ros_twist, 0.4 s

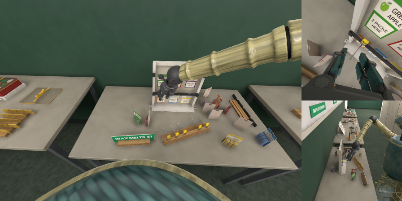R 613 273 207, 25 35 -90, 82 -58 0, 36. Base. Head 33 45. Camera 118 44 697, 59 39 -71, 55 -84 0

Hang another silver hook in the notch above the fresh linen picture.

twist: {linear: {x: -0.043, y: -0.045, z: 0.004}, angular: {x: 0.01, y: -0.01, z: 1.24}}
gripper: {position: 0.036}
cmd_vel: {linear: {x: 0.000, y: 0.000}, angular: {z: 0.000}}
head: {pan: 0.00, tilt: 0.00}
